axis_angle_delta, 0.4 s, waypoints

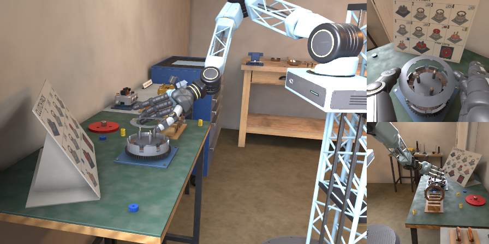R 691 7 983, 80 39 -46, 43 -90 -1, 127, tips 0 -77 176, 30 106 172, 0 74 178, -30 95 176. Base. Camera 664 1191 1353, -7 -95 -30, -100 6 3

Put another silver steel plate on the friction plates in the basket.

position: -0.1 0.0 -0.7; rotation: -0.96 -0.20 0.21 1.0; gripper: 11.3; thumb: 0.0 1.6 0.2; index: 0.0 0.2 -0.1; middle: 0.0 -2.5 0.1; ring: 0.0 0.1 -0.1
base: 0.0 0.0 0.0
